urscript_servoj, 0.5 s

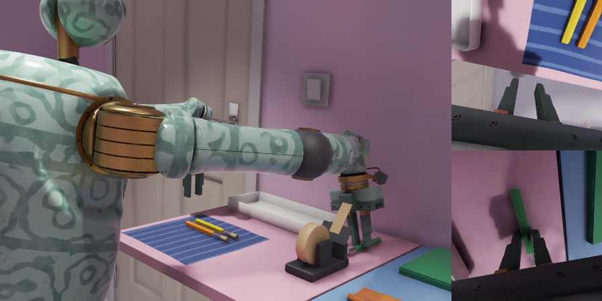R joints 97 23 -90 47 109 -108 58, 679 -290 21, 1 -23 -97, 2 -97 23, 19. L joints 94 33 -81 96 121 -117 11, 542 152 61, 0 1 -100, -100 -1 0, 28. Torso joints 214. Base. Camera -295 -891 414, 66 73 -18, 74 -67 3
servoj([1.6950, 0.3936, -1.5701, 0.8162, 1.9065, -1.8783, 1.0149]) # right
rq_move(210) # right
servoj([1.6455, 0.5845, -1.4109, 1.6768, 2.1154, -2.0346, 0.2000]) # left
rq_move(190) # left
set_torso([0.214])
set_base([0.000, 0.000, 0.0000])

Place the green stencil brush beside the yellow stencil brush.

servoj([1.6875, 0.3863, -1.5688, 0.7990, 1.8986, -1.8683, 1.0016]) # right
rq_move(254) # right
servoj([1.6451, 0.5827, -1.4108, 1.6730, 2.1153, -2.0349, 0.1981]) # left
set_base([0.000, 0.000, 0.0003])
